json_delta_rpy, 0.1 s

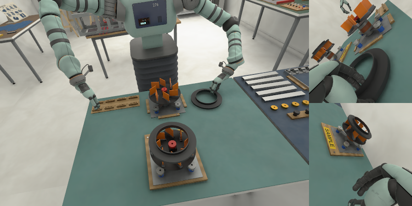R 532 -331 173, 0 0 -100, 86 50 0, 14, tips 12 26 104, 20 53 105, 6 53 105. L 398 299 21, 9 -18 -98, -49 85 -20, 23, tips 13 -20 104, 20 -55 105, 5 -56 105. Base. Camera 1099 -88 644, -74 3 -67, 13 99 -10

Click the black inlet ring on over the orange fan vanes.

{"left": {"position": {"x": 0.0, "y": -1.3, "z": 12.7}, "grip": 0.09}}
